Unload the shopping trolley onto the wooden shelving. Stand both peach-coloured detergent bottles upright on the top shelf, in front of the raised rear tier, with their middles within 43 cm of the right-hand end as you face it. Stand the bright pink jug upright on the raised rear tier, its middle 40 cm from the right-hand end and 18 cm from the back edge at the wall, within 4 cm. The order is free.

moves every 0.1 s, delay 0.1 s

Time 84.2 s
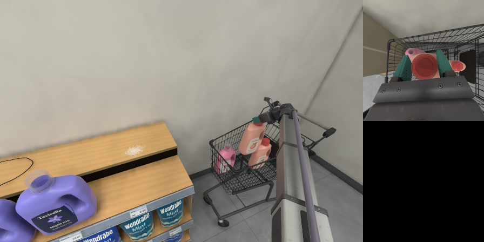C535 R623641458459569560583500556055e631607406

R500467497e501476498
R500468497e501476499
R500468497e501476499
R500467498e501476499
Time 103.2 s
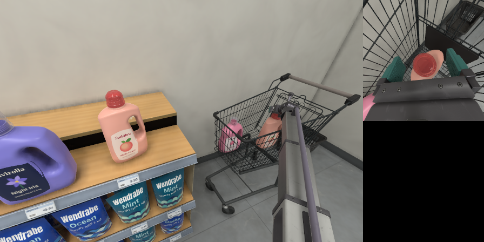C535 R663634473527556578594500467094e638607413

hold
hold
hold
hold
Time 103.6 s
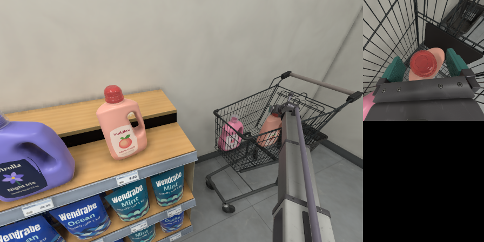C535 R663634473527556578594500467094e638607413

hold
R500500500500500500460
R500500500500500500460
R500500500500500500460
hold
R500500500500500500460
R500500500500500500460
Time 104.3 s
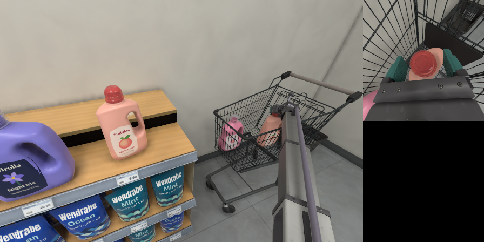C535 R663634473527556578594500467073e638607413

R500500500500500500460
R500500500500500500460
R501500500500500500490
R501500500500500500490
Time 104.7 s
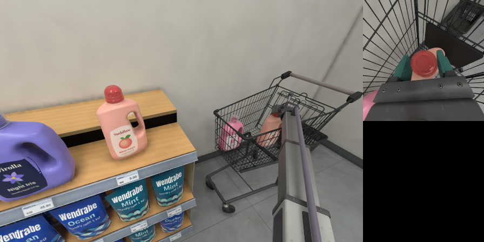C535 R663634473527556578595500467056e638607413

R501500500500500500490
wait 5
R501498500
R501494500e501494500
R501488499e501489500
R500482498e500484499
R499476497e499480498
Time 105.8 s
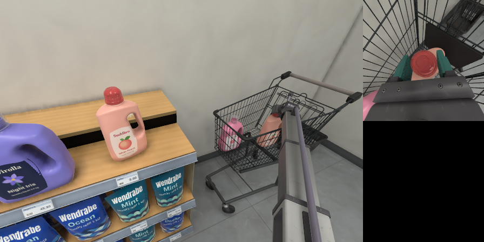C535 R663635473527557578595500467056e638606413

R498470497e498478496
R498466497e498476495
R499463497e498475495
R499464497e499475496
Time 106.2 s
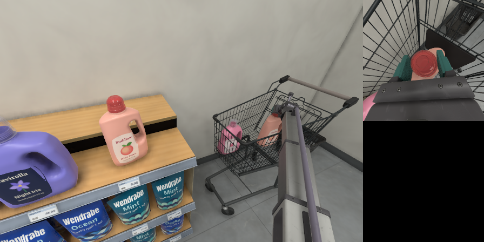C535 R663634473527555579595500467056e637606412

R499465497e499476497
R499465497e499476497
R499467498498500501500e499476498
R499468498e500476499
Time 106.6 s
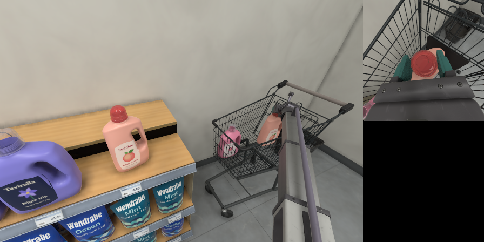C535 R663634473528554580594500467056e637606412

R499466498e499476498
R499466497e499476498
R499466498e499476498
R499467498e499476498
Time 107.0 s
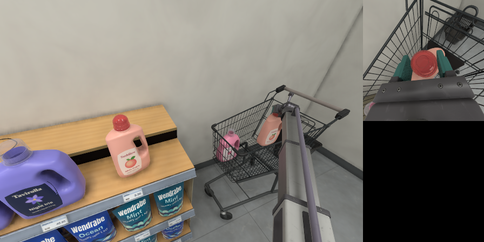C535 R663634473527554580594500467056e637606412

R499468498e499476498
R499468497e499476498
R499467497e499476497
R499467497e499476497
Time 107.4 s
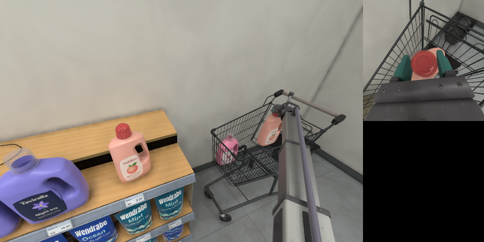C535 R663634473527554579594500467056e637606412

R499466497499500500500e499476498
R499467497e499476498
R498467498e499476498
R498468498e499476499
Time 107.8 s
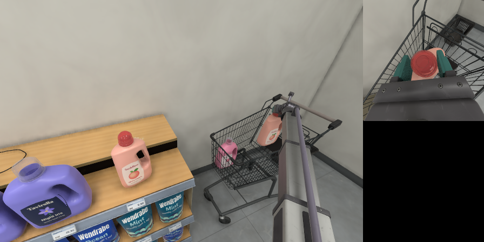C535 R663634473528554580594500467056e637606412

R498468498e499476498
R499467497e500475498
R499467497e500476498
R499467497e500476498
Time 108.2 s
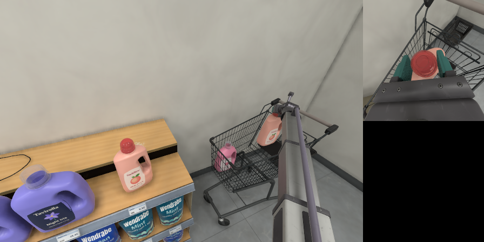C535 R663634473528554580595500467056e637606412

R499467497e499476498
R499467497e500476498
R499468497e500476498
R499467498e499476498
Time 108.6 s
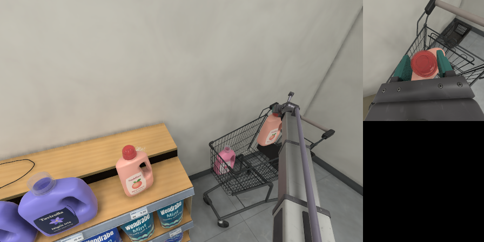C535 R663634473528554580594500467056e637606412

R499468498e499476499
R499470497e499476499
R498474497e500476500
R498479497e500481500
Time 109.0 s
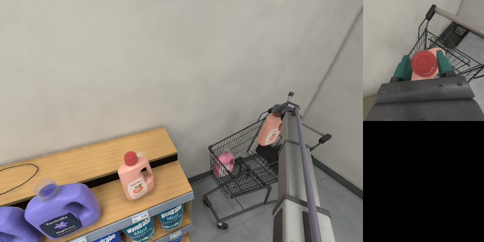C535 R663634473528554579594500467056e637606412

R498484497e501488502
R499489497
hold
hold
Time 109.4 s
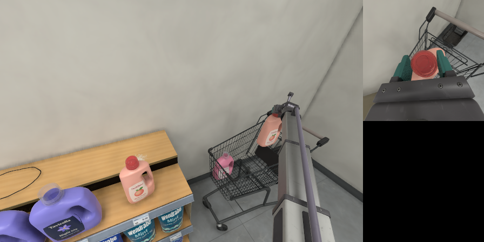C535 R663635473527556578594500467056e638607412

hold
hold
R493497495501499500500
R487497492
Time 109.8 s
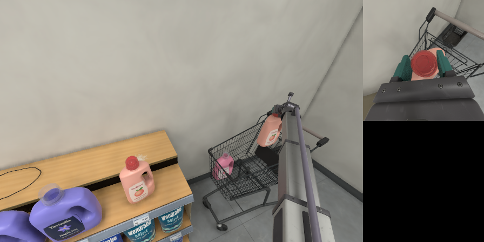C535 R662635473527556579595500468056e637607412

R479497488500498500500
R473497485500497500500
R463497481501495500500
R454496477501494500500
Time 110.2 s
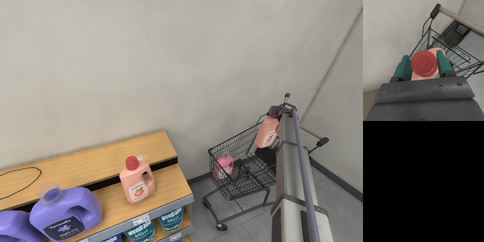C535 R652635468524556579596500471056e629607407

R445497473501493501500
R443497472500493501500
R444498472500492500500e459502472
R443497472501492499500e458503472
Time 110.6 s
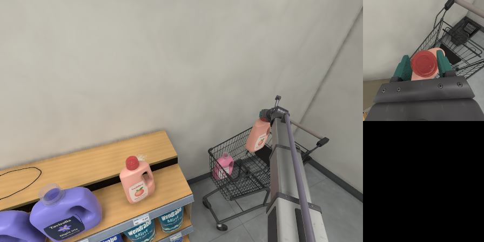C535 R631635458516556581598500481056e613607395

R443497472501492500500e459503472
R442497472501492500500e458502472
R443497472501492500500e460502473
R443497472501492500500e458503472
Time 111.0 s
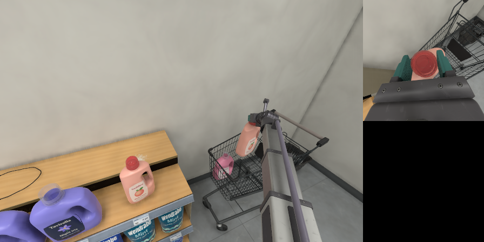C535 R609635448507556583600500492056e597607384

R442497472501492500500e459502473
R443497472500493501500e460502473
R443497472501493500500e459502473
R443497472501492500500e460502473
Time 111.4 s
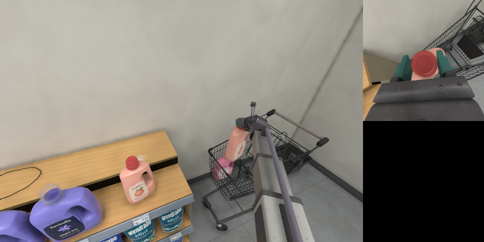C535 R586635438499556583600500501056e580607373

R443498472501492500500e461503474
R443498472500492500500e461503474
R442498471500492500500e461502474
R443497472501492500500e462502475
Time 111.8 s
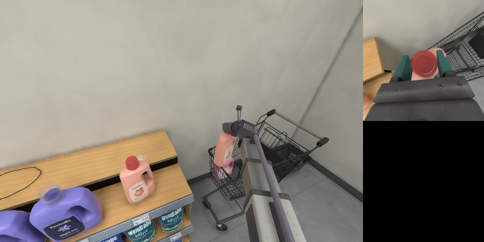C535 R563635427490556582599500512056e565607362

R444497472501492500500e462503475
R444497472501492500500e462503476
R444498472501492501500e463503477
R443498472501492501500e462503477
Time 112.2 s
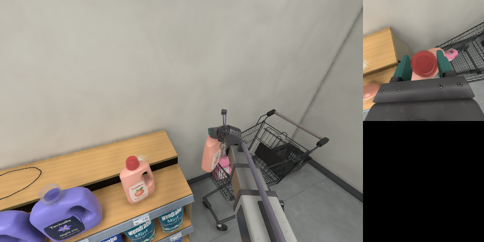C535 R541634417482556581598500522056e550607352

R442498472500492501500e462503478
R443497472500492500500e462502478
R443497471501492500500e463502479
R444497472501492500500e463503479
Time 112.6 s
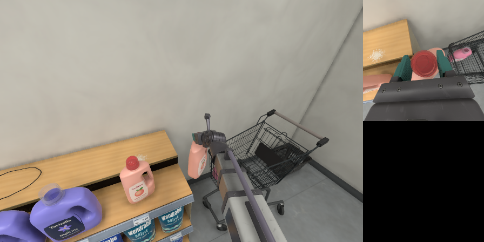C535 R519635406474556578595500532056e535607343

R444498472501492501500e464503480
R445498473500492501500e464503482
R449498474500493501500e467503484
R455497477501494500500e470502486
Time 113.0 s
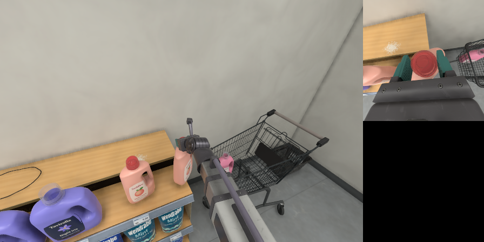C535 R497635396466556575591500541056e521607335

R465498482501495500500e477503489
R474498486501496500500e483503493
R482498490501497500500e488503496
R487497492501498500500e491502497
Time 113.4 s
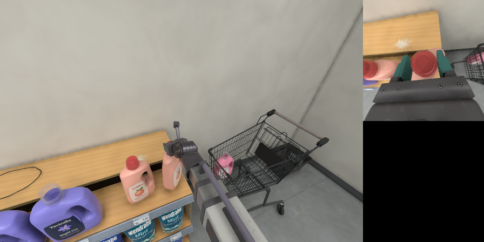C535 R485634390462556573589500546056e513607331

R493497495e495502499
Re498502500
hold
R501498498
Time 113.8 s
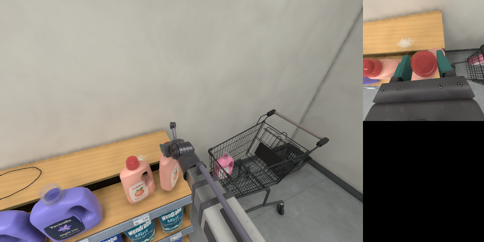C535 R483634390461556573588500547056e512607331

hold
hold
R501502498e502507498
R501510498e502513498
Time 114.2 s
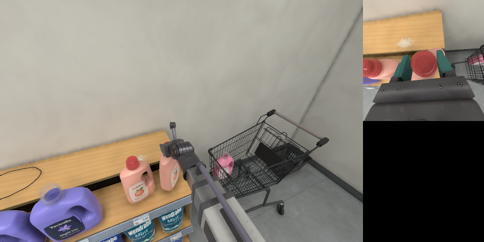C535 R483634390461556573588500547056e512607331

R501517498e502520499
R501517498e502522498
R501511498e502516498
Re501508500
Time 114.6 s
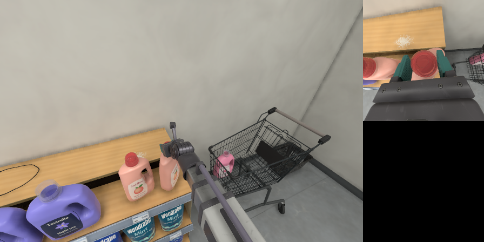C535 R483634390461556573588500547056e512607331

hold
hold
hold
R501498498501499501500
R500501500501499501538
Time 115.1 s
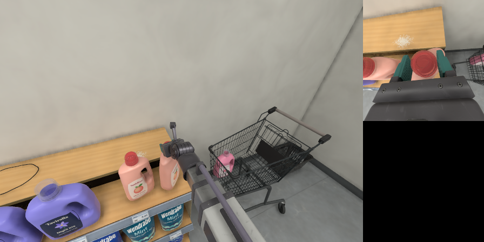C535 R483634390461555573588500547056e512607331

R500500500
hold
hold
R500500500
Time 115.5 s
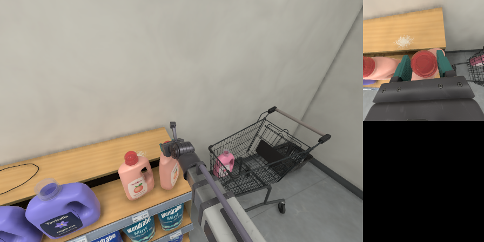C535 R483634390460555574588500548061e512607331

hold
hold
hold
hold
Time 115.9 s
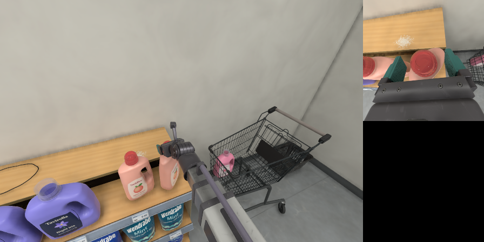C535 R483633390460554574588500548094e512607331

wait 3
R503499495
R508497490501501500500
R517495482503501501500
R527495478504501501500
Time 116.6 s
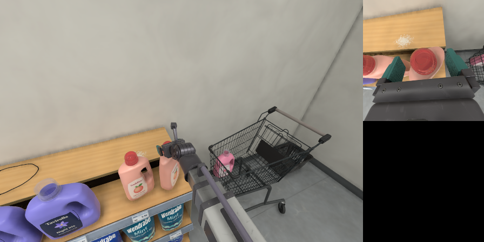C535 R485633387460554575588500547094e515607327

R538495482504502500500
R546497490504503499500
R546499500503504498500
R542501508501504497500
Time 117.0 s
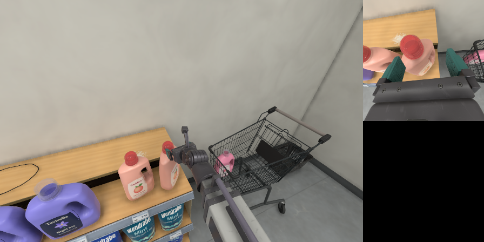C535 R500631381462549578589497545094e527607319

R539503521499503496500
R538506533497502495500
R537509543495500495500
R535510547494499495500
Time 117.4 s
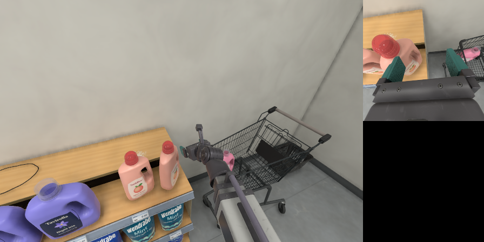C535 R516633391467553579590493542094e536607330

R535510549493498495500
R536510550493497495500
R536509549494496496500
R536509548495496497500
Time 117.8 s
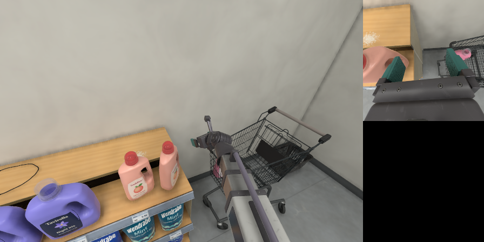C535 R529637410468561572588492546094e547607352

R537508547495496498500
R538508546494495499500
R540506544495494499500
R542505544495494499500
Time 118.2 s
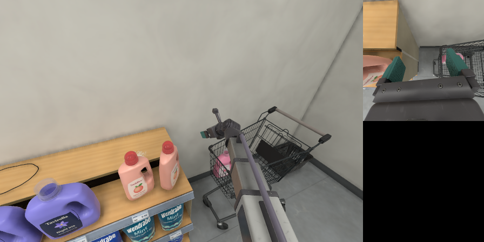C535 R544640428464567565585494553094e561607374

R543504543496494499500
R544504541496494500500
R544502539497493500500
R545502537497493501500
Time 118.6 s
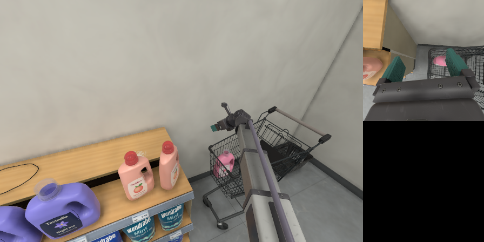C535 R561641445459571558579496561094e579607395

R544501533498494501500
R541501529499494501500
R532500522500495501500
R524500517500497501500
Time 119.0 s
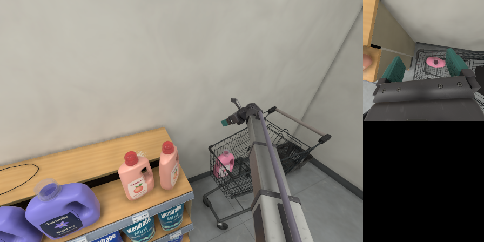C535 R578642458453572552574499568094e596607410

R518500512500498501500
R515500509500498501500
R510500506
hold
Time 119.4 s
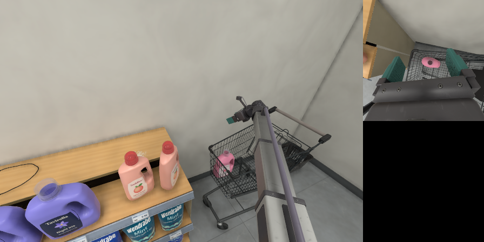C535 R585642463450571550571500570094e602607415

R500500500
hold
hold
R500501500
R500504500
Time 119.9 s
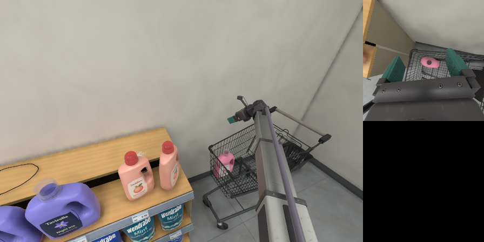C535 R586642463450571550571500570094e602607415

R500509500e500508501
R500514500e500514501
R499519500e500518501
R500523500e499522501
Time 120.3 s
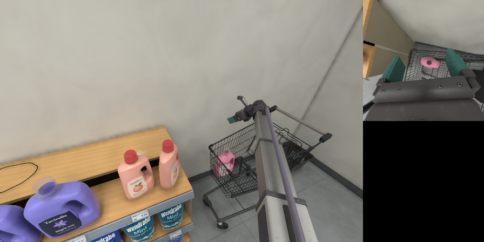C535 R586642463450571550571500570094e602608415

R500528500e499524502
R500531500e499524503
R500530500e498524503
R500529500e499524502
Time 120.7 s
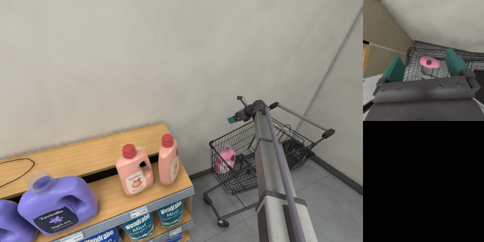C535 R586642463451572549571500570094e602608415

R500529500e500524501
R500530500e500524501
R500529500e500524501
R500528500e500524501
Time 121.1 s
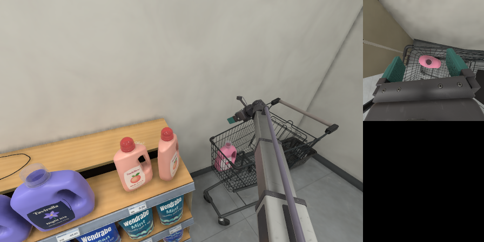C535 R586642463452572549571500570094e602608415

R500528500e500524501
R500528500e500524501
R500529500e500524501
R500528500e500524501
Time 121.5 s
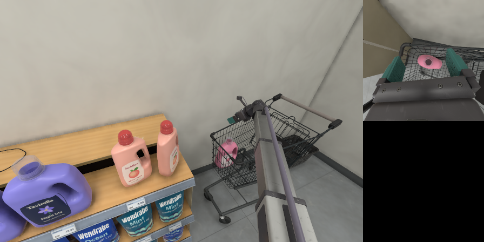C535 R586642463451572549571500570094e602608415

R500528500e500524501
R500529500e500524501
R500528500e500524501
R500529500e500524501
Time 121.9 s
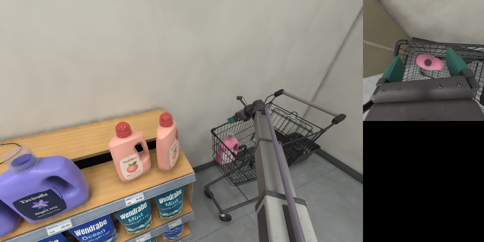C535 R586642463452572549571500570094e602608415

R500528500e500524501
R500528500e500524501
R500529500e500524501
R500529500e500524501
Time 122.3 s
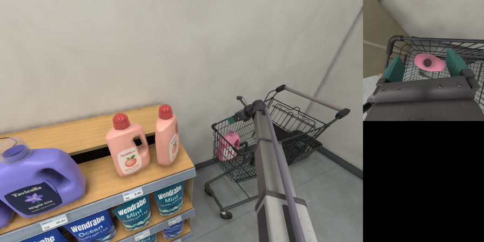C535 R586642463451572549571500570094e602608415

R500527500e500524501
R500524500e501524500
R500520500e502522499
R500513500e501514500
